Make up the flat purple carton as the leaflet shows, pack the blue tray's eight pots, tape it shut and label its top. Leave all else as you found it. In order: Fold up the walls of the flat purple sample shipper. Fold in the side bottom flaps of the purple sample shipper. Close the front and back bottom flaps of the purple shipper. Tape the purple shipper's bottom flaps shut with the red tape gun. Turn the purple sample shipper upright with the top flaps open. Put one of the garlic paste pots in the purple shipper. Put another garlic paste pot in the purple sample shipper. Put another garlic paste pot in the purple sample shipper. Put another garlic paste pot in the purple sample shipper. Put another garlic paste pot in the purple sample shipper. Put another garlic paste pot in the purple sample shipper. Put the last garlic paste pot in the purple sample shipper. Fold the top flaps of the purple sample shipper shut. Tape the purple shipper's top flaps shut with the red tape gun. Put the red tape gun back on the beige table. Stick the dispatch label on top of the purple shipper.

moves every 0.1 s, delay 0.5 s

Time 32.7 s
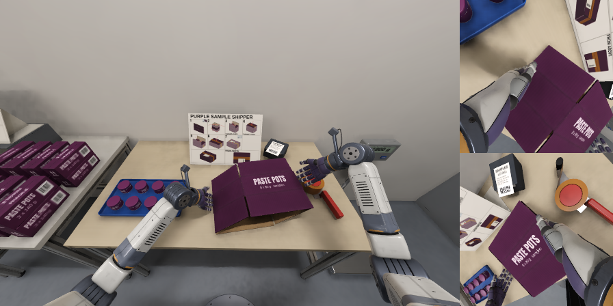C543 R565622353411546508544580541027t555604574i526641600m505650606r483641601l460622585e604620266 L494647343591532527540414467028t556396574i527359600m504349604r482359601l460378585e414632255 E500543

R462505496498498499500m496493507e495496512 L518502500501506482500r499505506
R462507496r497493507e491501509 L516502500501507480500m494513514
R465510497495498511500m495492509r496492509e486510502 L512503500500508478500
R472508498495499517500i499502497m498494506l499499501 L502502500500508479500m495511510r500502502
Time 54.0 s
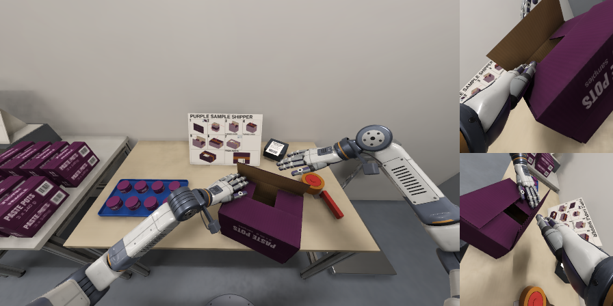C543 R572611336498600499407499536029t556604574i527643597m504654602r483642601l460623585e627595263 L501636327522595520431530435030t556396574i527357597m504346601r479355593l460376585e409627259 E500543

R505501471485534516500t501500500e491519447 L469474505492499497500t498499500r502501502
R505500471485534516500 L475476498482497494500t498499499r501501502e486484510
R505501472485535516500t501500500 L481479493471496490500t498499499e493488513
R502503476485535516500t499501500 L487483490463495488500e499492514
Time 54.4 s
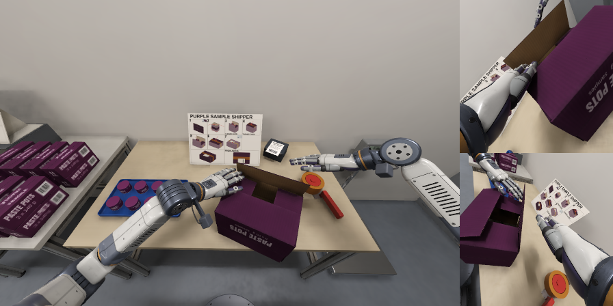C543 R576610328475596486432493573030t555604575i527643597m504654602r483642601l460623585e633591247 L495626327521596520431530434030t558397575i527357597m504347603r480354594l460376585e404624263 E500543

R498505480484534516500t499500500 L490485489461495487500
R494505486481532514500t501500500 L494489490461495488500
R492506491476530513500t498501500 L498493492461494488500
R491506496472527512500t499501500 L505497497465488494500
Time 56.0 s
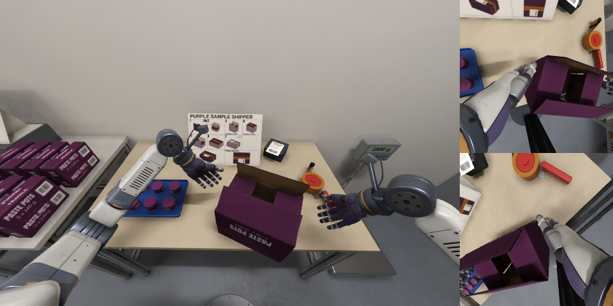C543 R565616310413547515549586517029t555604574i527643597m504654602r483642601l460623585e633594228 L493613326564550442502423436030t555396575i527357597m504346602r482355598l460376584e409609288 E500543

hold
L501500500498497501500
hold
hold
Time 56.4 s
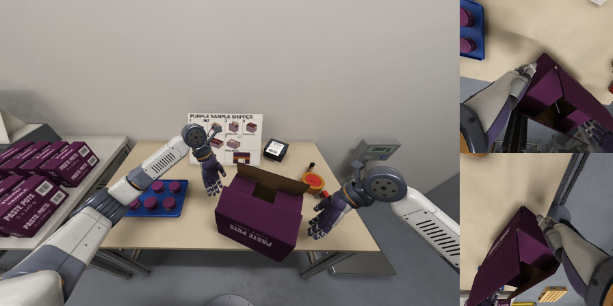C543 R558619312414542529533589468029t553605574i527643597m504654602r483642601l460623585e632596238 L504617332575543449537410478030t555396575i527357597m504346602r482355598l460376584e416600300 E500543

R489500506 L507500498
R479500511 L514500494
R473500514 L517500492
R476500512 L513501494500499500500
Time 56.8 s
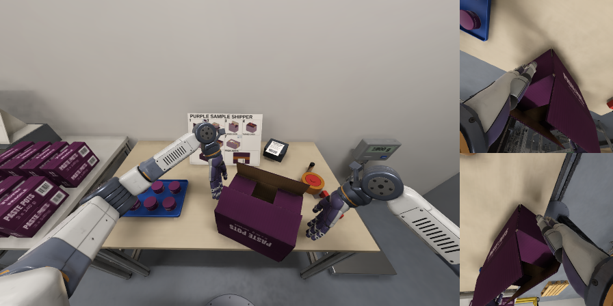C543 R558619312414542529531588465029t555604574i527643597m504654602r483642601l460623585e632597239 L508619335579541454546411500030t555396575i527357597m504346602r482355598l460376584e420596304 E500543

R484500507500499500500 L508500496
R492498504r500501498 L504499498
R492493508501499501500t499500501i499499502r500496504 L499494502500499499500t499499500l500501500
R488489515501498502500m500498502r500499500 L494489508500498498500m500503504r500503503
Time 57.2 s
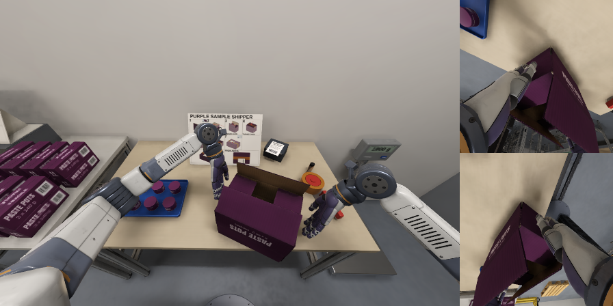C543 R553619314414542529531589465029t555604574i527643597m504654602r483642601l460623585e630599244 L511619334579541455546411500030t555396575i527357597m504346602r482355598l460376584e422596305 E500543

R482490523501497502500t500500501r500496504 L487490515499496498500t500500501i500503503r500503504
R478496528501496502500i500497503r500500499 L483496519499495498500t501501501r500503504l501501501
R476499530501496502500t501499501i499496504m500498503r500499499 L481499521499494497500t499500501i500503504m500504504r500503504l501500500
R477499530501496503500t501499501i500497503r500496503 L482499521499494497500m500504504l500500499
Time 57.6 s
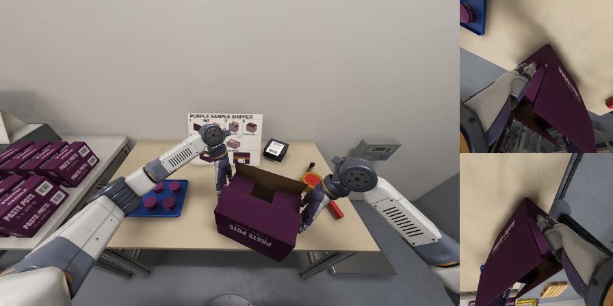C543 R548619317414543528533588465030t555604574i527645595m505655600r483645597l460623585e626603251 L513619332579543455548412500032t555396574i527355595m504344599r482353595l460376584e424596305 E500543

R477499530501496503500i500498501m500497503r500496503 L482499521499495498500t501501500i500503504m500504504l500500499
R477499531501496503500i500498502m500498502r499499498 L482499521500495498500t500500501i500503503l500500498
R476500531501496503500r499501496 L482499522500494497500t501501500i500502502l500500498
R476500530501496502500i499498503m499497503r499499498 L482499522500494497500i500503503m500504504l500499497
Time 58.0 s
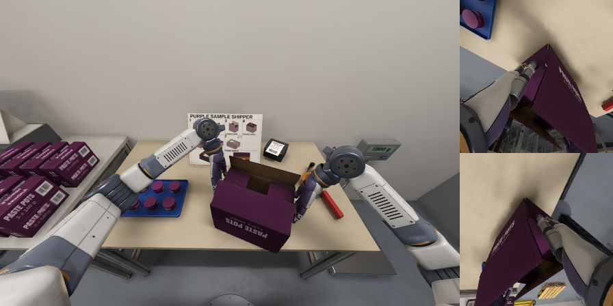C543 R543616325413544524535587466030t555604574i527645596m505654601r483645597l460623585e620605262 L508616338580544459548413501031t555396574i527355595m504345600r482354596l460377585e421594306 E500543

R476500530501496502500m499496504r499500497 L481499521499494498500t500500501m500504505l500498496
R477500529501496502500m499495505r500500499l500500501 L482501520499494498500t501501501i500504504l499497495
R481506524501497503500i500497504r500499501 L486506517500495498500t499500501m499504505l499497494
R485511518501498503500i500496504r501500503l500498502 L491510512t500500501l499497496
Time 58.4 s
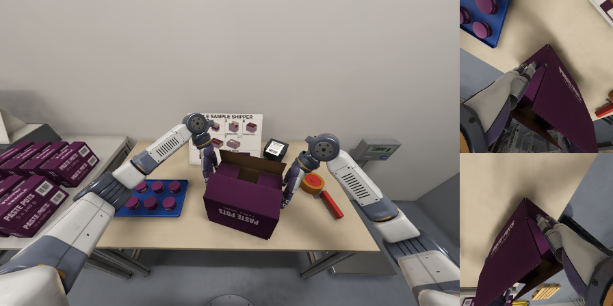C543 R535616337412544517537587469030t556604575i527644596m505654601r482646597l460623585e611606276 L499616347582544464548412504030t555396574i527356596m505346601r482354597l460378586e417591305 E500543

R490510510r501499504l500499501 L497508506500498498500i500504505l500499498
R496503503m500495506r501497505 L501503502m500505505
R504500499501500502500i500496504r500499502l500499502 L497500501t501501501
R510500497i500496505r500499502 L491500502500500497500t500501500i500504504r500502501l500499498
